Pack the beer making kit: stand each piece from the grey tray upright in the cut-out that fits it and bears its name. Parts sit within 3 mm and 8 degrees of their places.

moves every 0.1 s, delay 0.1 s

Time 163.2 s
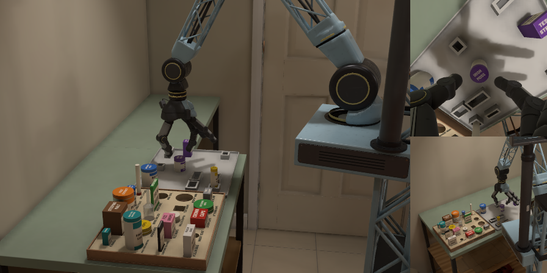C520 R475657650500600500581500558056t500459676i530625657m500539678r470625657e536491634

R500500500500500500500
hold
hold
R500509499t500503500m500497500
R499517499t500502500i500499501r500500501
R499521500t500505499i500496504m500492499r500496504
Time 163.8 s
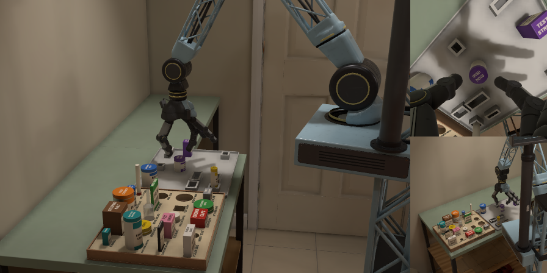C520 R475658650500600500582500558056t500459676i530625657m500538678r470625657e535491634

R500516501t500502500i500500499m500498500r500499500
R501509500t500503500i500500499m500497500
Rt500501501i500502498m500502501r500503497
Rr500503497
Rr500503497
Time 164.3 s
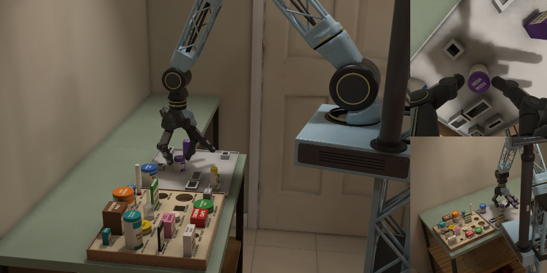C520 R475665650500600500582500558048t500463676i530624657m500534678r470620661e530495636

Rr500503497
Rt500504500m500496500r500505495
Rt500507500m500492500
Rm500489500
Rt500506500m500495500
Rt500501500m500499500
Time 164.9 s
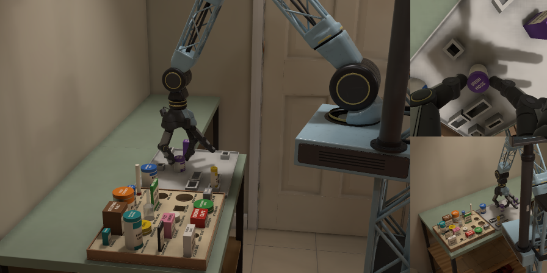C520 R475665650500600500582500558036t500468676i530624657m500528679r470619662e531495635

Rt500504499i500499501m500494498r500505496
Rt500507497i500493506m500489496r500501499
Rt500510497m500485495r500496503
R500496499i500492506m500486496r500492506
R499488495i500492506r500493505
R497482483i500492506r500497502
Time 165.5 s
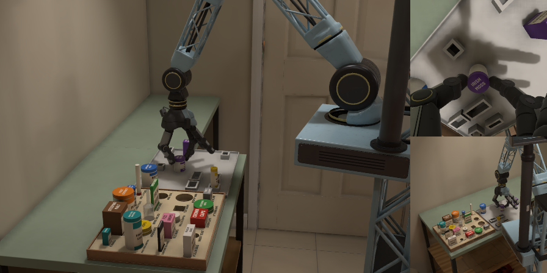C520 R475665650500600500582500558034t500470676i530618663m500527678r470613667e531495635

R494479465i500492505r500499500
R490481449i500492505
R489486440i500492505e502492467
R489492437i500492505r500504497e497497468
R488497437i500492505e495500467
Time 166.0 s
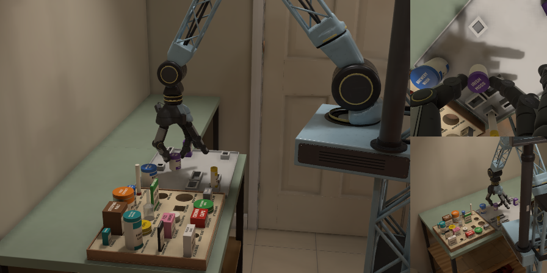C520 R472656632500600500582500558034t500470676i530606671m500527678r470603673e534490623

R488499437e493502466
R489500438e493504467
R490501445e493504471
R492503453e493506476
R494504466
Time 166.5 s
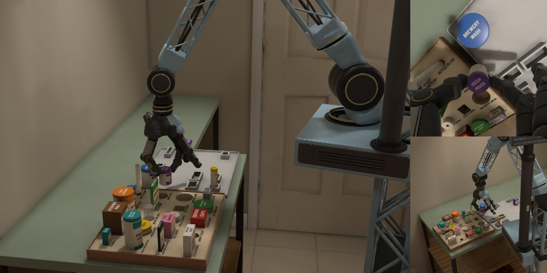C520 R466655601500600500582500558034t500470676i530598676m500527678r470602674e531490606

R496504479
R498504490
hold
R500502500
hold
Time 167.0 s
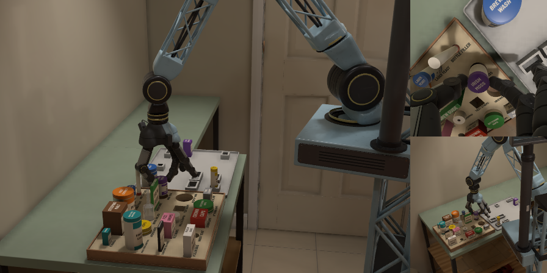C520 R464657591500600500582500558034t500470676i530598676m500527678r470602674e529492601

hold
R500499500
hold
hold
hold
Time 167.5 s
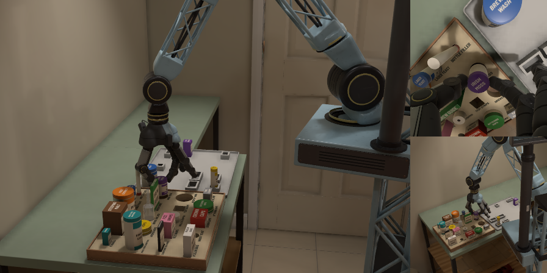C520 R464657591500600500582500558034t500470676i530598676m500527678r470602674e529492601

R500501500
R501503500
R501505499
R501505499
R501505499
R501506500
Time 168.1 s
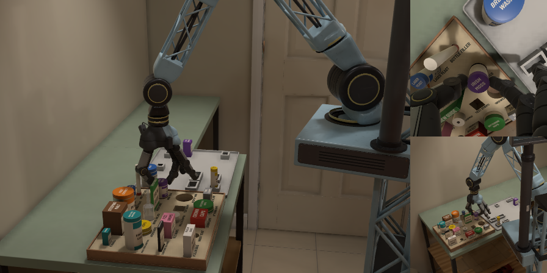C520 R464659591500600500582500558034t500470676i530598676m500527678r470602674e528493600

R500506500
R500506500
R500506500
R500506500
R500506501
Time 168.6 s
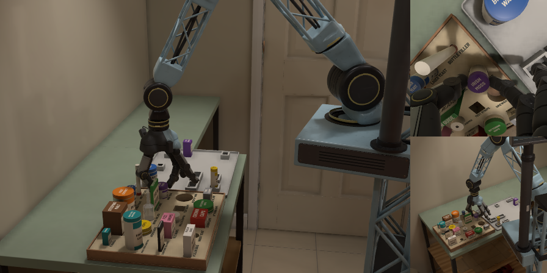C520 R464662591500600500582500558034t500470676i530598676m500527678r470602674e526495600

R500504501
hold
R500500500
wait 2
R500501500t500505499m500493498r500503498
Rt500501500m500499500r500501500
R500501500t500499500m500501500
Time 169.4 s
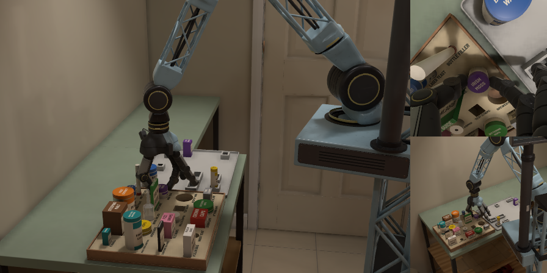C520 R464664591500600500582500558034t500470676i530598676m500527678r470602674e524496600

R500501500t500499500
Rt500499500m500500499
R500501500t500498500i500502499m500501500
R501500500t500495500i500505497m500505500r500504498
R501498500m500505500
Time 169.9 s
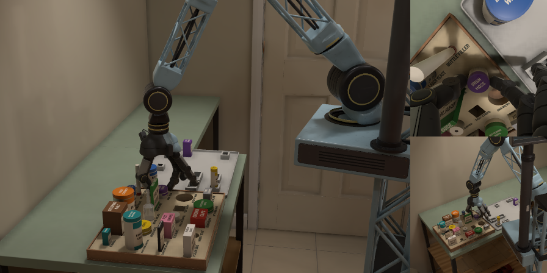C520 R464665591500600500582500558038t500468676i530598675m500529678r470602674e524497600

R500490500t500497500i500510494m500503500r500509494
R500480502i500515490m500501500
R502464508500498500500i500516489r500514490
R504454519500495500500i500514489r500509494e532475518
R506460537500491500500i500510492
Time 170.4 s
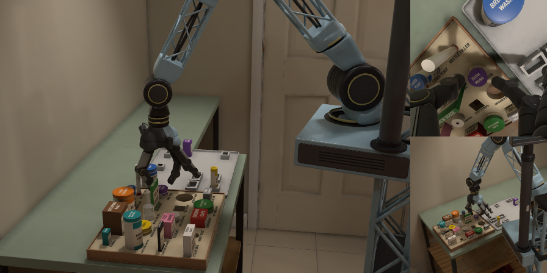C520 R465657592500600500581500559046t500464676i530614666m500533678r470612668e529492601

R509476554500487500500r500506495
R511493564500485499500r500508493
R512502567500484499500i500501499r500507494
R512507568500484499500i500501499
R511509567500484500500e503504543
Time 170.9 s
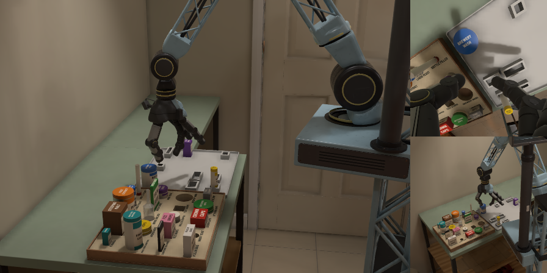C520 R469646617500600500566500575046t500464676i530624658m500533678r470623659e539485617

R511508566500485500500e504505543
R512507567500485500500e506506542
R511508567500485500500e506507540
R512508566501484500500e507509540
R512508565501484500500
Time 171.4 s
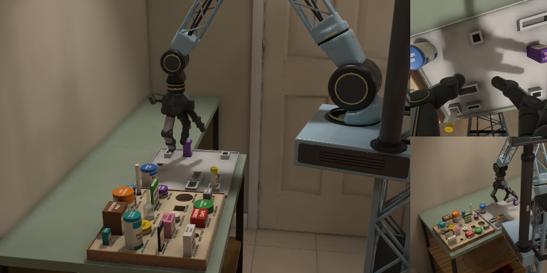C520 R475651650500600499544501590046t500464676i530625657m500533678r470624657e542488638

R511507562501485500500
R509506554500488500500
R508505544500490500500
R506504530500493500500
R503502518501496500500
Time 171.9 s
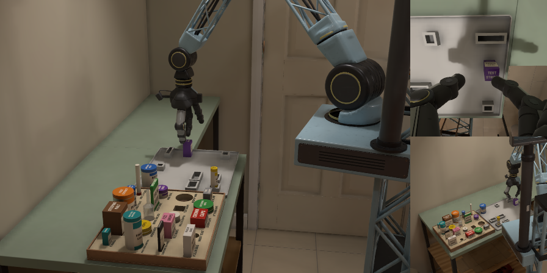C520 R480654679501600499521501598046t500464676i530625657m500533678r470624657e546493656

R501501508501498500500
hold
hold
hold
R500509500t500502500m500498500
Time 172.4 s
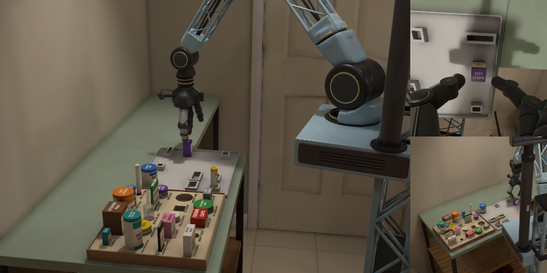C520 R480655684500600500517500599046t500464676i530625657m500533678r470624657e546494658

R500517500t500502499m500497499
R500521500t500506498i500496503m500492498r500497503
R500516500t500501500i500501500m500499500r500500499
R500509500t500503500i500499501m500497500r500499501e497505506
Rt500499501i500502498m500502501r500501499
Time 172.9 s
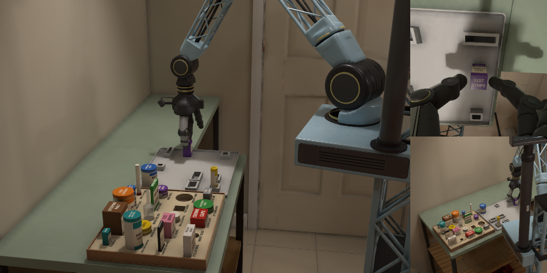C520 R480662684501600500517500599038t500467675i530623658m500529677r470622659e542498660

Rt500500501r500504496
Rr500503497
Rr500503497
Rt500504499m500497500r500503497
Rt500507499m500493500r500503497
Rt500510499m500490500
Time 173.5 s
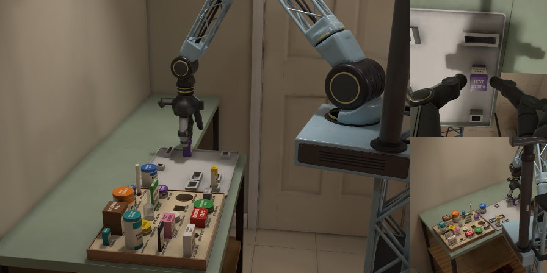C520 R480662684500600500517500599039t500467676i530624657m500530678r470622660e542498661

Rt500502500i500500501m500498500
Rt500504499i500498502m500494498r500502499
Rt500506498i500493506m500490496r500498502
R500496499t500508498i500493506m500488496r500493505
R500488496t500509498i500492506r500492506
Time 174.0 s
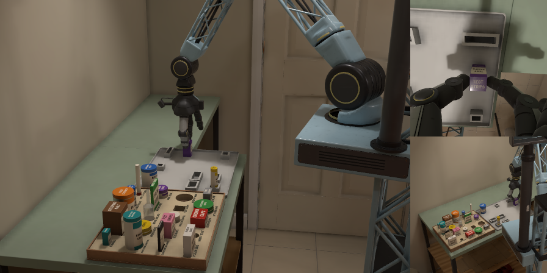C520 R480662684500600500517500599026t500473675i530622659m500523677r470621660e542498661

R500480485i500492506m500489497r500492506
R500474467i500492506r500492505
R499476450i500492505m500488496r500492505
R499483439500499500500i500492505r500492505
R498491435i500492505r500492505
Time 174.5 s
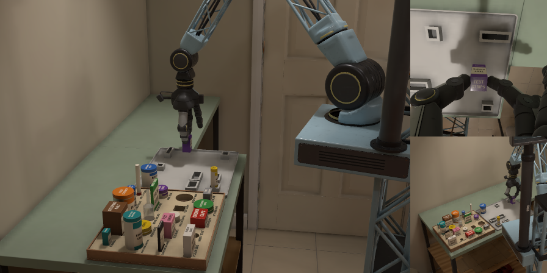C520 R480653673500600500517500599025t500475675i530610668m500523678r470608669e546491652

R498497434i500492505r500492504e497490468
R498499434i500492504e495493470
R500501434i500494503r500496502e494494470
R499500435i500495502r500496502e493495468
R499500434e493496467
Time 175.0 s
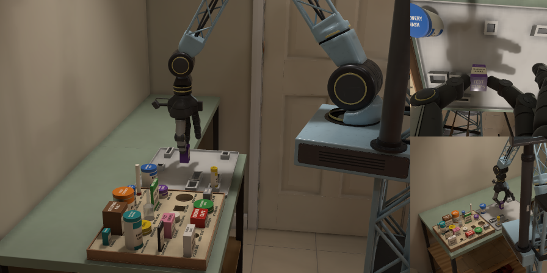C520 R480651640500600501516499599025t500475676i530598675m500523678r470598675e544486635

R499501434e493498467
R499501434e493499468
R498501434e493500468
R499501434e493501467
R499502435e492502467
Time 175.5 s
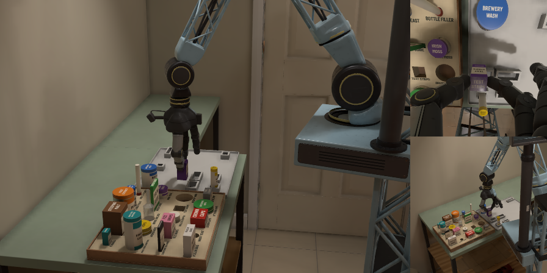C520 R479651607500600501516499599025t500475676i530596676m500523678r470595676e540485618

R499502436e492503468
R499503442e492505471
R499505451e493506475
R500505465e494505481
R500505478e495504488
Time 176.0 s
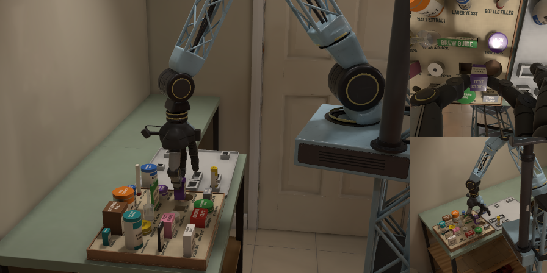C520 R479653577500600501516499599025t500475676i530596676m500523678r470595676e537487602

R500504489e496503495
R499503497e497502499
R500501500e499500500
Re500500501
R500500500500501500500
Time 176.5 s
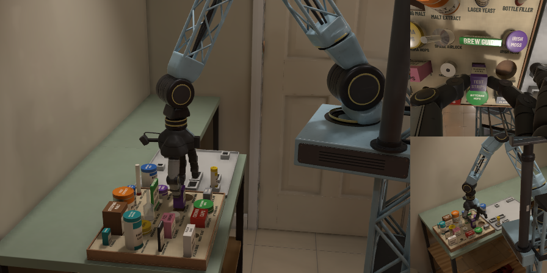C520 R479655571500600500516500599025t500475676i530596676m500523678r470595676e535488598

hold
hold
hold
R499502500
R499504500
R499505500
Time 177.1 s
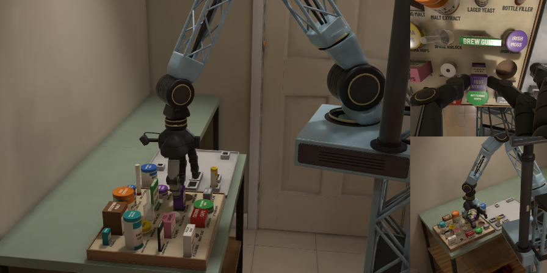C520 R478655571500600500517500599025t500475676i530596676m500523678r470595676e534488598

R500505500
R501506500
R501507500
R500499500
hold
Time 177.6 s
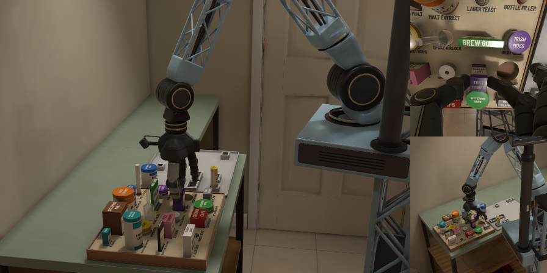C520 R478657571500600500517500599024t500475676i530596676m500523677r470595676e533490597

hold
hold
hold
hold
R501497500
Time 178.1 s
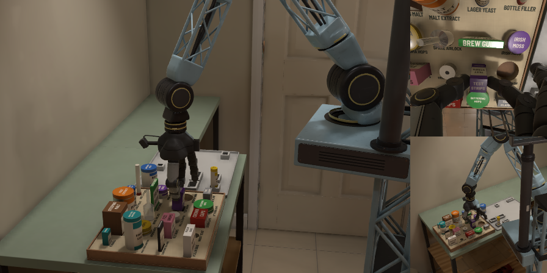C520 R478657571500600500517500599025t500475676i530596676m500523677r470595676e533489597

R501495500
R501494500
R500496500
hold
hold
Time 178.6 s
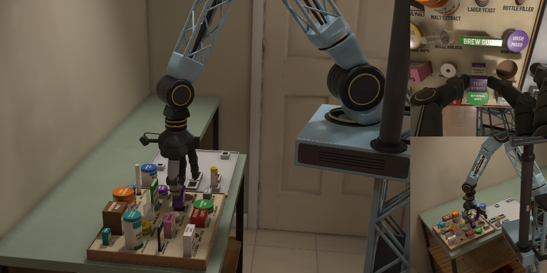C520 R478655571500600500517500599025t500475676i530596676m500523677r470595676e534488598

hold
R500500501500500499500
R499500501499500497500
R499500501499500495500
R499500501499500494500
R499501501499500495500
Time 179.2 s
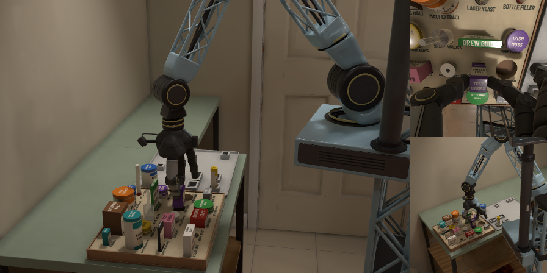C520 R478655571504600499517500599025t500475676i530596676m500523677r470595676e533489599

R499503501499500497500
R500504501t500508497i500499501m500489497r500499500
R501505500
R501506499
R500506500
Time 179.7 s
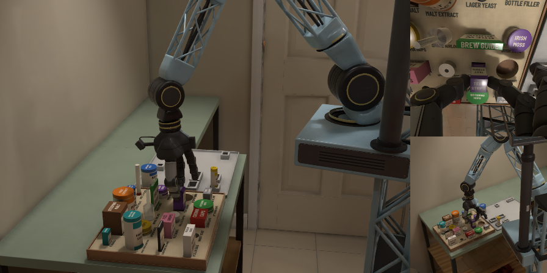C520 R478657571509600498517500599025t500475675i530595676m500523678r470594676e530491601

R500506500
R501499500
hold
hold
hold
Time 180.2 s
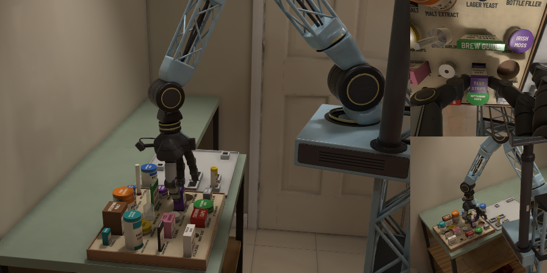C520 R478657571509600498517500599025t500475675i530595677m500523678r470594676e529492601

hold
hold
R500497501
R500495501
R500495500
R500496500
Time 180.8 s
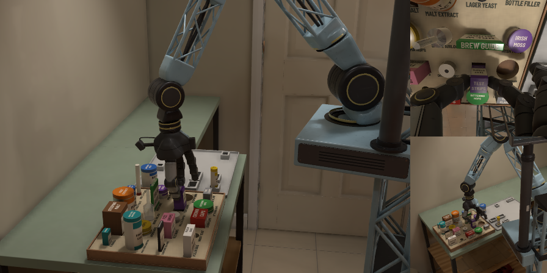C520 R478657571509600498517500599025t500475675i530595677m500523678r470594676e530491601

R500498500
hold
hold
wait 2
R500500500501500502500
R499500500502500503500
